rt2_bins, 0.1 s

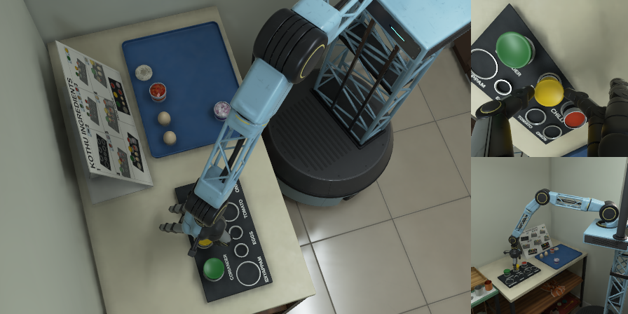R 806 208 80, 3 2 -100, 51 -86 0, 55, tips 0 -41 176, 30 115 165, 0 37 178, -30 114 165. Camera 1029 518 1702, -25 -26 -93, -81 59 6

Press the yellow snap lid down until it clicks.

0 128 128 128 128 128 128 188 128 128 128 128 126 129 128 127 128 128 126 129
